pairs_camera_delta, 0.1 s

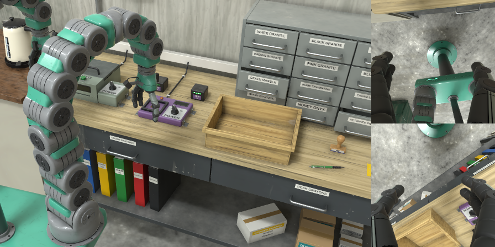R -138 -47 1448, -6 84 54, -58 -47 67, 96, tips 0 -59 146, 12 55 147, -12 55 147. L -526 -203 1581, -3 81 58, 88 30 -37, 126, tips 0 75 145, 12 -74 147, -12 -74 147. Camera 1648, 2 -81 -58

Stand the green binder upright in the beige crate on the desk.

R: position x=-24 y=+25 z=+43 rotation rx=-1.2 ry=+6.2 rz=+5.8 grip=-15 thumb thumb_x=+0 thumb_y=+6 thumb_z=+0 index index_x=+0 index_y=-11 index_z=+0 middle middle_x=+0 middle_y=-11 middle_z=+0 | L: position x=-35 y=-13 z=+16 rotation rx=+0.1 ry=-4.5 rz=-3.2
